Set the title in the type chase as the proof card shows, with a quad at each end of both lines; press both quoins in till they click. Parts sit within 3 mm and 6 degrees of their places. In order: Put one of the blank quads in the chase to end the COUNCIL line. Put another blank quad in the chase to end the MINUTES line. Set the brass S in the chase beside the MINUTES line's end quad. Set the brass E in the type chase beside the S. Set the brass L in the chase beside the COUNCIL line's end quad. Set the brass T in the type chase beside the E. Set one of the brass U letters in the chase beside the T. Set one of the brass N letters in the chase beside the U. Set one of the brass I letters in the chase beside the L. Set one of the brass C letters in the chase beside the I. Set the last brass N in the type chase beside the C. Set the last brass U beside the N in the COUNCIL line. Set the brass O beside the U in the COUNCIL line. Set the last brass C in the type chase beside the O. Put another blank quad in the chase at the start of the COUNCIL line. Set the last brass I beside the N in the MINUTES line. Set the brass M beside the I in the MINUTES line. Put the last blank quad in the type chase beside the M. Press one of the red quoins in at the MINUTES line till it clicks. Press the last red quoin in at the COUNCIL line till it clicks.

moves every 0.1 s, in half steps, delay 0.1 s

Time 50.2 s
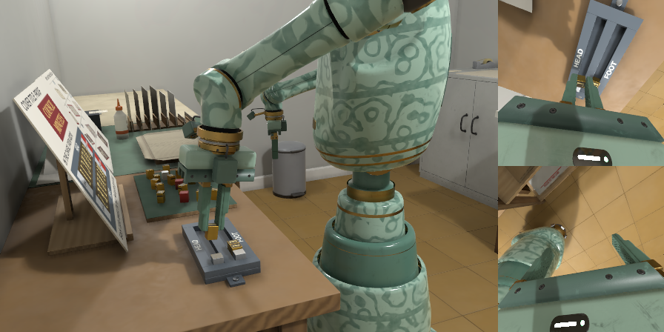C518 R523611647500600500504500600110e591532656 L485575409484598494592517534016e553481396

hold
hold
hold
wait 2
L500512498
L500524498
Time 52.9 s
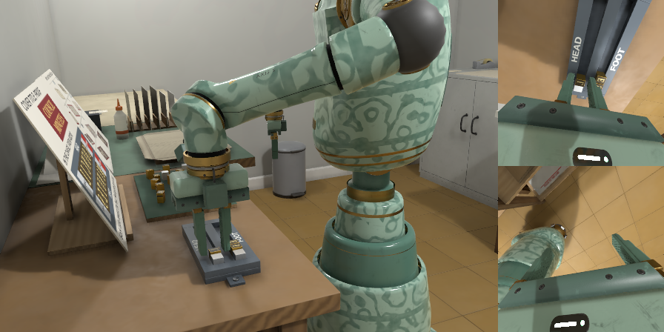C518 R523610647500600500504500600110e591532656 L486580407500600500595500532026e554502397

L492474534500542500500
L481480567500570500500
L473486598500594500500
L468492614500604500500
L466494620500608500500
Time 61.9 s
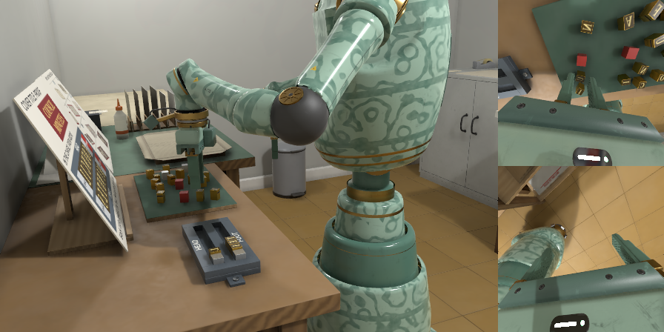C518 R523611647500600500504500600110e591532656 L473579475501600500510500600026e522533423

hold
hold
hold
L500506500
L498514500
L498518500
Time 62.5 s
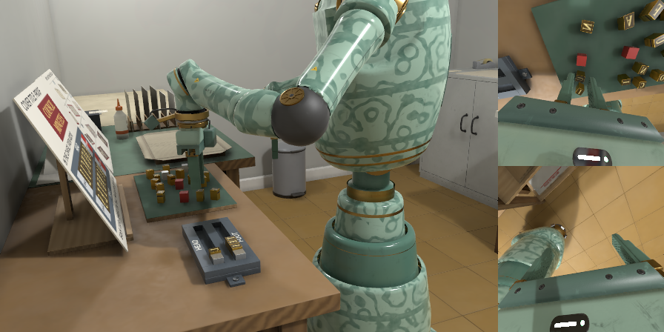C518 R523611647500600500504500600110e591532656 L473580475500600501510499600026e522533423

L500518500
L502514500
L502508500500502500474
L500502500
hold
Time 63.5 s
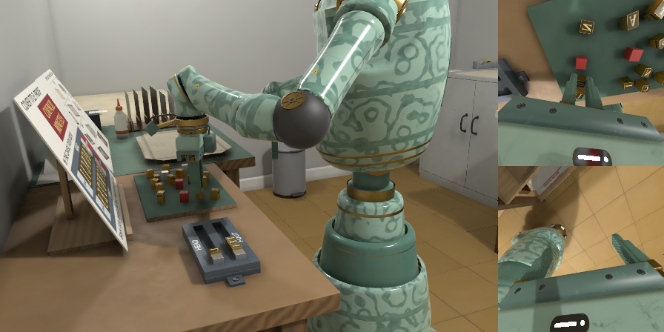C518 R523611647500600500504500600110e591532656 L473580475500600500510500599016e522533423

L505466486498510502500
L514472453496532504500
L528480416496554506500e561478443
L540486382494568508500e594466425
L547492361492574508500
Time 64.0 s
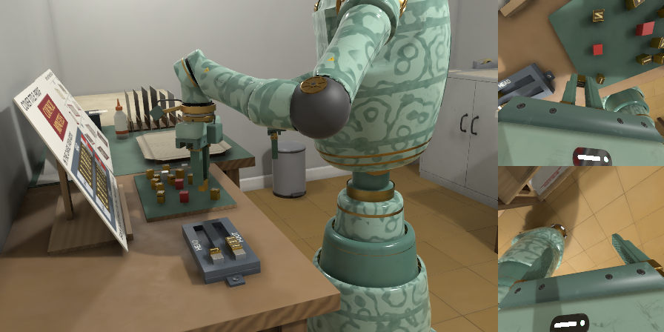C518 R523611647500600500504500600110e591532656 L478573458495600499546504589016e535526410

L545498363488574509500
L543504372488570507500
L538508386488564507500
L529512404488562507500
L519510437490548505500
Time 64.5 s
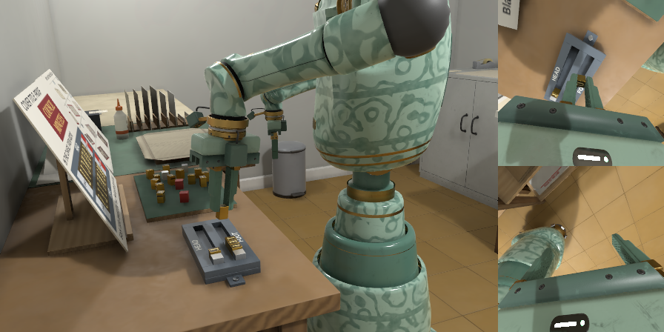C518 R523610647500600500504500600110e591532656 L489575425485599495589516543016e553488396

L510504467494524502500
L505500490
L502500498500502500500
hold
hold
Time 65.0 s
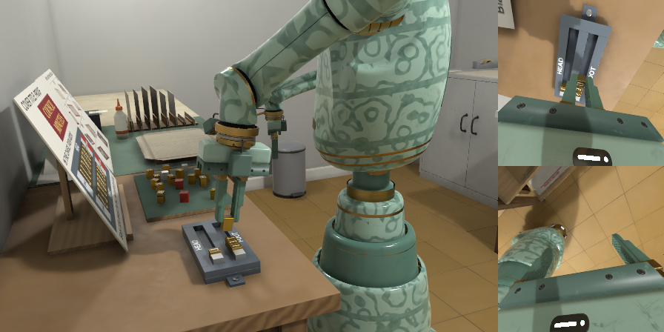C518 R523611647500600500504500600110e591532656 L490575421484598494593517532016e552480396

hold
L502512498
L502522496498500498500
L502524498
L502518498
L504510500
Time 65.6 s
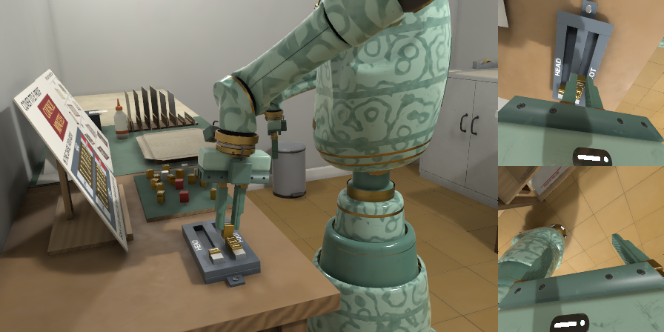C518 R523610647500600500504500600110e591532656 L491580420485599493593517532016e553486396

L504504502500500498500
L502506500503500488500
L498510498509500478500
L500512496509500478500
L500510496505500486500
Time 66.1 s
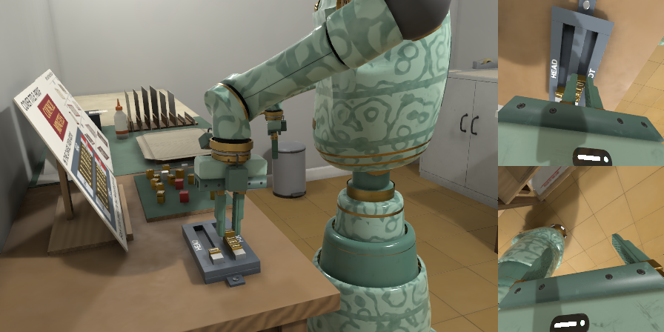C518 R523611647500600500504500600110e591532656 L491582420496600498594505532016e555500396

L500504498502500492500
hold
hold
hold
L500500500500500500510
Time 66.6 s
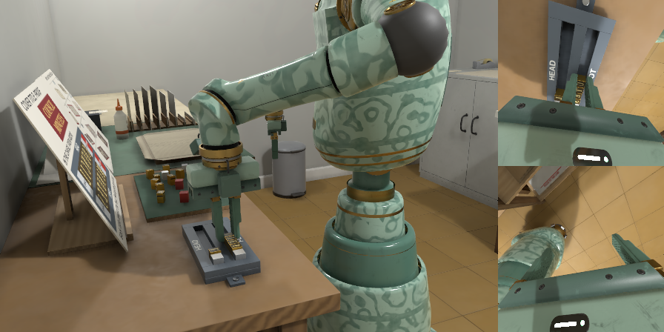C518 R523611647500600500504500600110e591532656 L491583419501600499595499532016e555504397

hold
hold
hold
L500492500
L500478500
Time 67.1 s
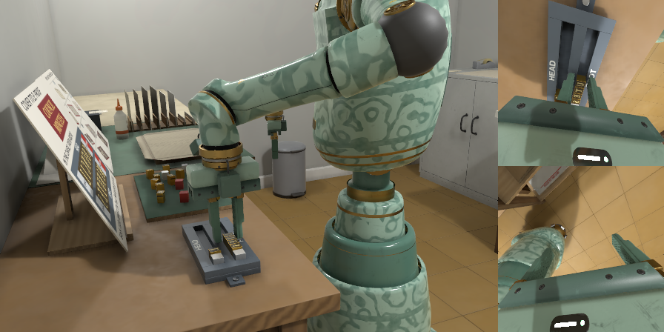C518 R523611647500600500504500600110e591532656 L491582419501600499595499532026e554504397

L496472508500510500500
L487472521500526500500
L472478544502550500500
L454484571502574500500
L439490591500590500500
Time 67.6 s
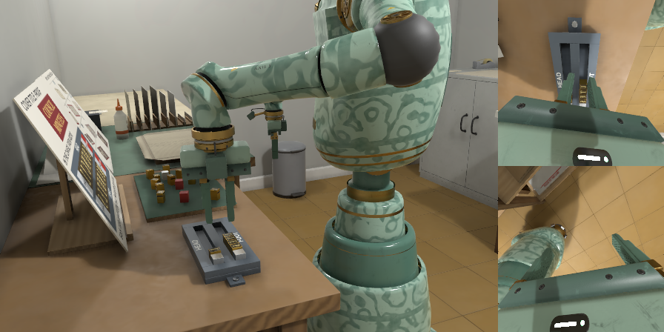C518 R523610647500600500504500600110e591532656 L485576428501600500600499497026e550513400

L431492604500596500500
L429494606500598502500
L431496604502598502500e412562579
L431500604502596502500e415552589
L431506604500594502500e421542594
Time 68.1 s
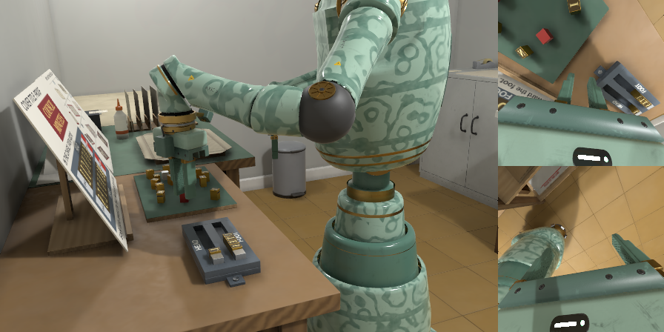C518 R523610647500600500504500600110e591532656 L465575457501600500558500418026e526533420

L439510595500590502500e435534592
L452514575500580502500e454526579
L468512548502558502500e473518555
L487510523502528500500
L496506506500508500500
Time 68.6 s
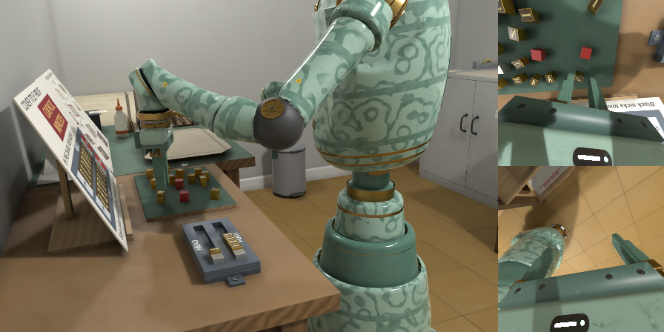C518 R523611647500600500504500600110e591532656 L454578475501600500498500400026e514538438

L500502500500502502500
hold
hold
hold
hold
L500506498
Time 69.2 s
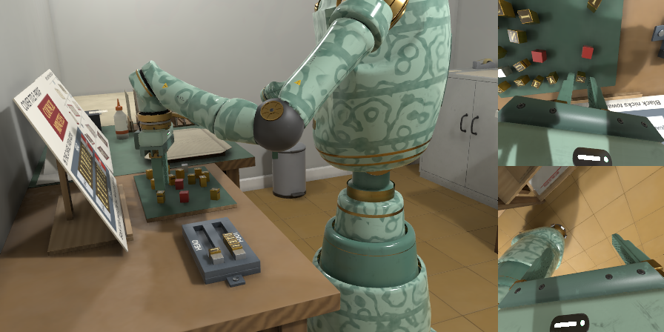C518 R523611647500600500504500600110e591532656 L454579475500600500497500400026e514539438

L500514496
L502520498500502500500
L502520500
L502514502
L500506500500500500474
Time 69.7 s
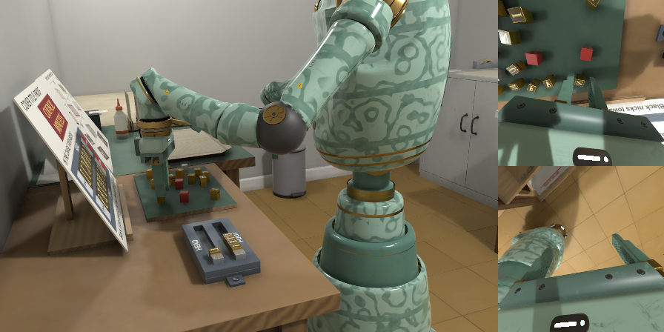C518 R523611647500600500504500600110e591532656 L454583474500600500497500400026e515541439

L500502500
hold
hold
L500498500
L500482500
L502466498500498502500
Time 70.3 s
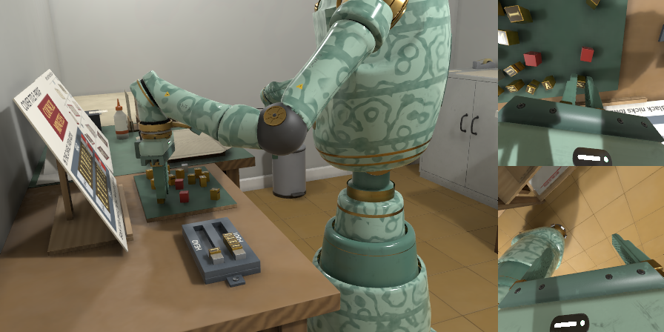C518 R523611647500600500504500600110e591532656 L454583474500600500497500400016e515540439

L504462496500494502500
L509468489498486500500
L522474467500458502500
L541478440500428506500e542482432
L560484415502408508500e568480414
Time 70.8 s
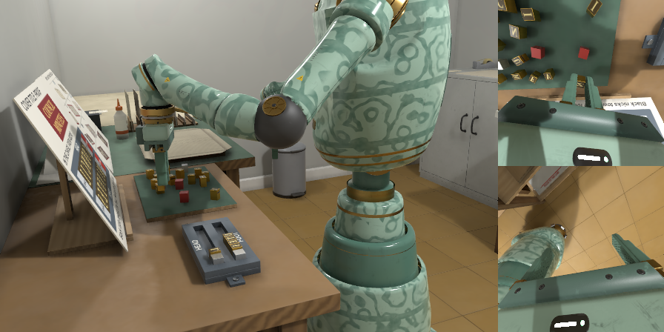C518 R523611647500600500504500600110e591532656 L457574469497600499520500402016e519535428

L571490398503396510500e587468403
L574494392505390510500e601454403
L576496392507390510500e607438410
L573502398509398510500e604424422
L569508402509404510500e595396431
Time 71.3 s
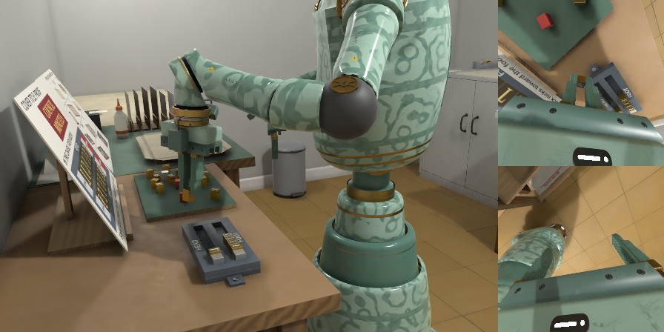C518 R523610647500600500504500600110e591532656 L477572442489599497592509462016e546522404

L558510417507412510500e563358443
L545512436507424510500
Re500500500 L530510456508444508500e489346487
L513504479506470504500e488418499
L505500490502488502500e496472502
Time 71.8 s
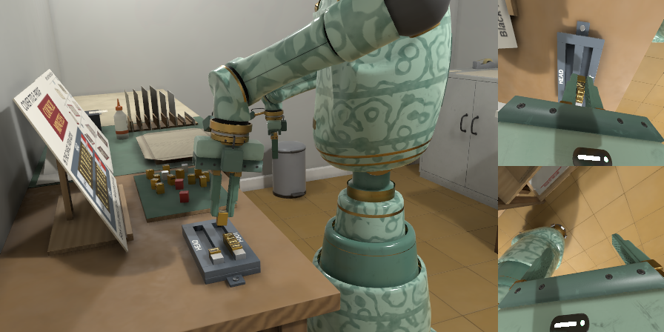C518 R523611647500600500504500600110e591532656 L489575424484598494594517529016e553486396

Le498494500
hold
L500498500
hold
hold
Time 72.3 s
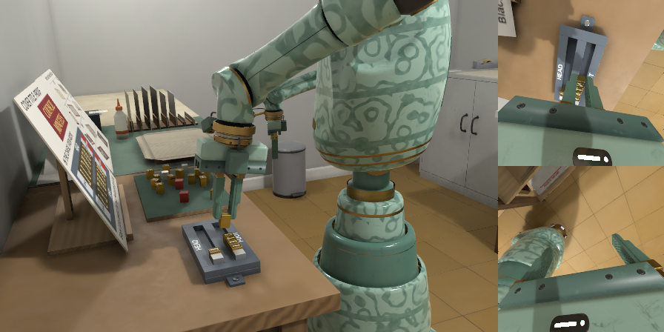C518 R523611647500600500504500600110e591532656 L489575424484598494593517532016e553485396

L500510498498500498500
L500522498
L502524498498498500500
L502516500
L504508502
